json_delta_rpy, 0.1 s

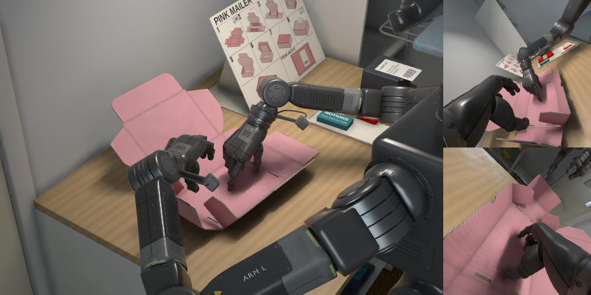R 507 -46 16, 8 0 -100, 0 100 0, 56, tips 15 -1 125, 15 95 126, 6 43 74, -10 40 66, -21 39 59. L 470 142 166, 16 -44 -88, -33 82 -47, 62, tips 15 -7 124, 24 -84 125, 6 -85 126, -10 -40 66, -22 -39 59. Base. Camera -302 944 1044, 54 -60 -59, -75 -67 0

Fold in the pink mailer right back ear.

{"right": {"position": {"x": -0.3, "y": -0.1, "z": 0.2}, "grip": 0.54}, "left": {"position": {"x": -9.5, "y": -10.7, "z": -5.9}, "rotation": {"roll": 1.4, "pitch": 0.8, "yaw": 3.7}, "grip": 0.52, "ring": {"ring_x": 0.0, "ring_y": -0.1, "ring_z": -1.3}}}
